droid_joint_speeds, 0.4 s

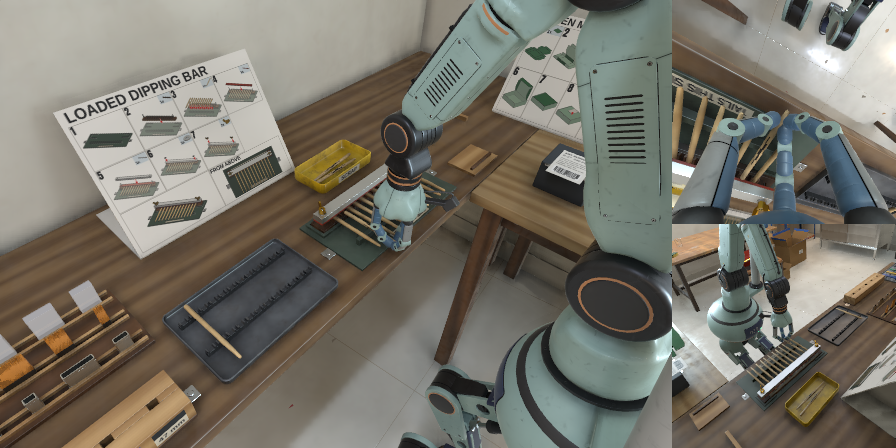R joints 12 7 133 4 29 -96, 313 -70 31, 1 -1 -100, 15 99 -1, 2, tips 0 -13 146, 6 4 146, -5 4 146. Torso joints 162. Base. Camera 85 504 634, 39 -62 -68, -84 -55 2

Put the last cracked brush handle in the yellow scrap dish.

[0.05, -0.22, -0.19, -0.01, 0.41, 0.17, 1.00, 0.000, 0.000, 0.000, 0.000, 0.000, 0.000, 0.000, 0.000, 0.000, 0.000, 0.000, 0.000, 0.000]
